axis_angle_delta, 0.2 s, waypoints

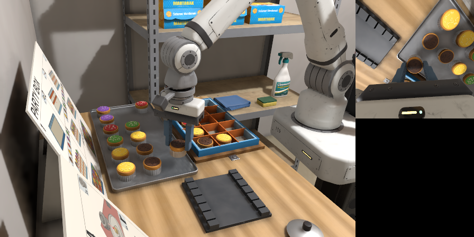R 579 116 851, 0 0 -100, 78 -63 0, 42. Base. Camera 760 723 1250, -25 -85 -46, -96 27 2

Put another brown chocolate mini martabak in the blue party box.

position: -2.6 -2.0 1.4; gripper: 4.2
